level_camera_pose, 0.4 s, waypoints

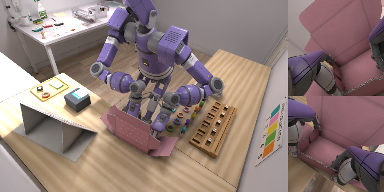R 38 792 613, 30 94 15, -48 29 -83, 10, tips 15 33 124, 28 58 126, 6 58 124, -10 43 57. L 127 770 507, -6 99 -12, 44 14 89, 96, tips 15 13 123, 24 -106 124, 7 -107 125, -10 -40 66. Base. Camera 838, 6 69 72, 100 -9 0
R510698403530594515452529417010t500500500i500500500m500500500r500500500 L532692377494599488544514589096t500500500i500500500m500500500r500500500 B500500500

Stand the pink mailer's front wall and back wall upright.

R509698403530594515452529417032t500490500i496513499m500511501r500498508 L532694376495599489543512589086t501492502m501507501
